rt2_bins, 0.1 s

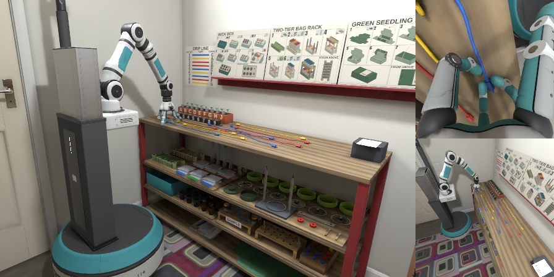R 515 88 780, 1 -4 -100, -24 97 -4, 24, tips 0 -21 134, 110 -36 132, 14 14 133, -14 13 133, -111 -36 131. Base. Camera -622 -1312 1173, 71 65 -27, 68 -74 2

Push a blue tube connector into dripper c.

0 128 128 131 128 128 128 210 128 128 128 129 128 127 128 128 128 128 129 128 128 128 128 128 128 128
